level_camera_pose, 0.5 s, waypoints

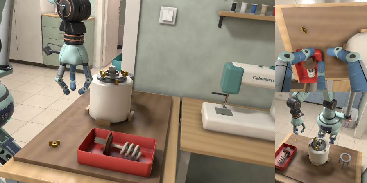R -179 300 759, 0 100 0, 67 0 74, 31, tips 0 -25 147, 20 12 147, -20 12 146. Base. Camera 494, 3 36 93, 100 -10 0
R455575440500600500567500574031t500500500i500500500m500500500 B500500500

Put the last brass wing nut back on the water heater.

R445607421500600500570500572030t500502500
